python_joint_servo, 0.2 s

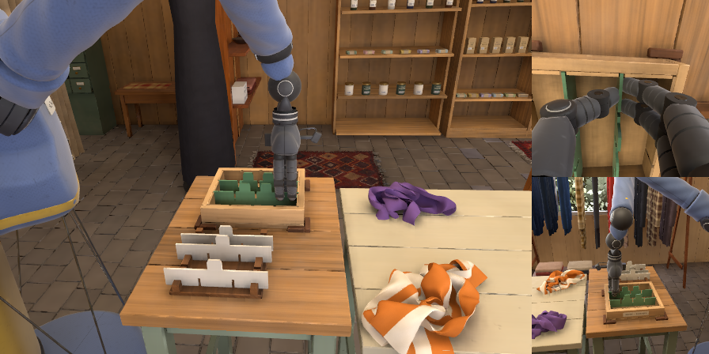R joints -41 136 27 121 -59 16 -84, 628 -405 58, -4 -8 -100, -56 -83 9, 0, tips 0 -11 176, 15 9 178, -15 9 177. Torso joints 553. Camera 160 -1190 549, 42 80 -44, 88 -48 -3
arm.servo_j([-0.713, 2.368, 0.467, 2.116, -1.023, 0.281, -1.471])
arm.gripper.move(0.000)
arm.move_thumb(0.000, -0.011, 0.176)
arm.move_index(0.015, 0.009, 0.178)
arm.move_middle(-0.015, 0.009, 0.177)
torso.move(0.553)

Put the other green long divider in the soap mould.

arm.servo_j([-0.718, 2.367, 0.466, 2.115, -1.019, 0.278, -1.473])
arm.move_thumb(0.000, -0.005, 0.173)
arm.move_index(0.015, 0.004, 0.176)
arm.move_middle(-0.015, 0.004, 0.175)
